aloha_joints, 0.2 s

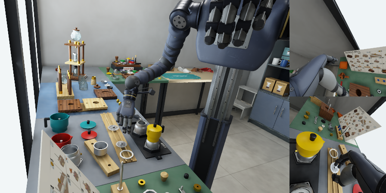R joints -38 20 16 114 49 -49 -40, 285 -328 77, 0 0 -100, 92 39 0, 24, tips 15 27 124, 24 66 125, 6 66 125, -10 40 66, -21 39 60. L joints 88 16 -63 84 51 -97 56, 631 39 536, 0 0 -100, -100 0 0, 96, tips 15 12 123, 21 -106 124, 4 -106 125, -13 -107 122, -28 -104 102. Torso joints 900. Base. Camera 949 86 538, -83 -43 -35, -50 86 11
[1.531, 0.283, -1.095, 1.460, 0.888, -1.700, 0.969, 1.00, 0.015, 0.012, 0.123, 0.021, -0.106, 0.124, 0.004, -0.106, 0.125, -0.013, -0.107, 0.122, -0.028, -0.104, 0.102, -0.664, 0.341, 0.285, 1.984, 0.851, -0.854, -0.699, 0.25, 0.015, 0.027, 0.124, 0.024, 0.066, 0.125, 0.006, 0.066, 0.125, -0.010, 0.040, 0.066, -0.021, 0.039, 0.060, 0.900, 0.000, 0.000, 0.000]

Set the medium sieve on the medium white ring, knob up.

[1.531, 0.284, -1.095, 1.460, 0.888, -1.701, 0.970, 1.00, 0.015, 0.012, 0.123, 0.021, -0.106, 0.124, 0.004, -0.106, 0.125, -0.013, -0.107, 0.122, -0.028, -0.104, 0.102, -0.544, 0.351, 0.243, 1.871, 0.842, -0.860, -0.714, 0.20, 0.015, 0.028, 0.124, 0.024, 0.065, 0.125, 0.006, 0.065, 0.125, -0.010, 0.040, 0.066, -0.020, 0.039, 0.060, 0.900, 0.000, 0.000, 0.000]
